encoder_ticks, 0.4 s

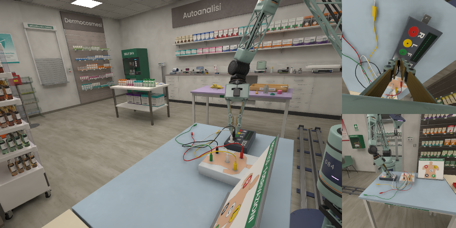R joints 26 28 131 49 35 -142, 579 -108 83, 15 41 -90, -95 32 -1, 10. Torso joints 89. Camera 849 729 451, 7 -95 -30, -100 -5 -6
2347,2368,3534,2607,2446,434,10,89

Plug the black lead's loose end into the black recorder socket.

2347,2383,3538,2625,2433,411,0,89
